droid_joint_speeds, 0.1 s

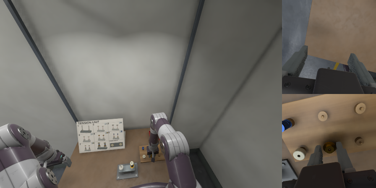R joints 2 56 36 88 -2 0 8, 385 -200 41, -1 0 -100, -13 -99 0, 34. L joints 37 45 -1 110 0 26 -37, 380 429 237, 0 0 -100, 0 -100 0, 94. Torso joints 884. Base. Camera 30 -19 959, 81 -19 -56, -23 -97 0

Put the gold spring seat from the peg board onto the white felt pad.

[0.00, 0.01, 0.01, -0.02, 0.00, 0.01, 0.00, 0.64, 0.00, 0.00, 0.00, 0.00, 0.00, 0.00, 0.00, 0.00, 0.000, 0.000, 0.000, 0.00]
